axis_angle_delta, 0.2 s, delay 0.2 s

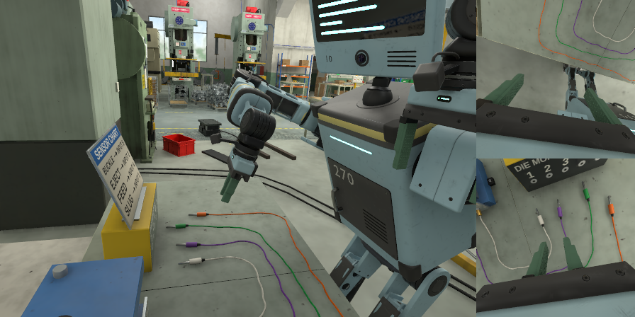R 475 -56 1041, 35 -7 -93, -15 -99 1, 28. L 273 335 1241, 0 0 -100, 0 -100 0, 110. Base. Camera 649 602 1374, -28 -91 -32, -96 28 5

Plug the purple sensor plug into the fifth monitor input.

right position: 5.2 -2.0 -7.5; rotation: -0.10 -0.94 -0.32 6.9
left position: 0.0 0.0 0.0
base: 0.0 0.0 0.0
